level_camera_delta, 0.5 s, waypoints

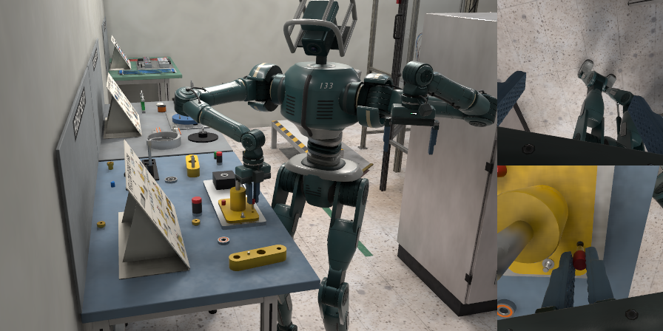R 16 687 1508, 0 100 -1, 87 0 49, 13. L 448 439 1312, 0 100 0, -98 0 19, 110. Base. Camera 1608, 0 35 94, 100 0 0

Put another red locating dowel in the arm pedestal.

R500522500500500500487 L500500500500501499500 B500500500
